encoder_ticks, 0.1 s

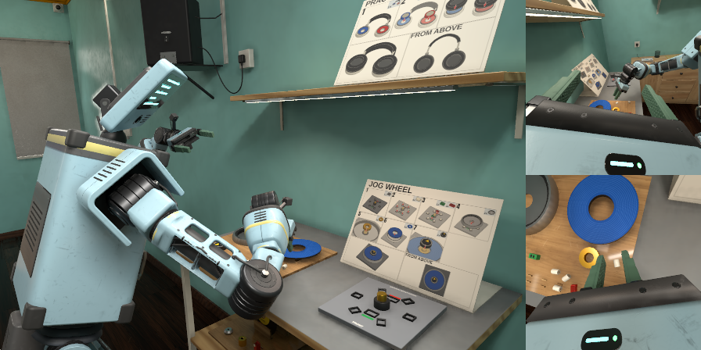R joints 53 49 -34 123 -131 81 24, 501 -235 86, 51 24 -83, 42 -91 0, 30. L joints 75 52 -27 126 114 -46 142, 409 104 418, 19 -98 -7, -92 -15 -36, 110. Torso joints 458. Base. Camera -220 -1069 538, 60 78 -19, 78 -62 -5
2649,2605,1659,3445,558,2968,2324,30,2906,2638,1744,3486,3350,1527,3666,110,458,0,0,2048

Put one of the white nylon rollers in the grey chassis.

2641,2601,1649,3443,545,2968,2326,30,2906,2638,1744,3486,3351,1527,3666,110,458,0,0,2048
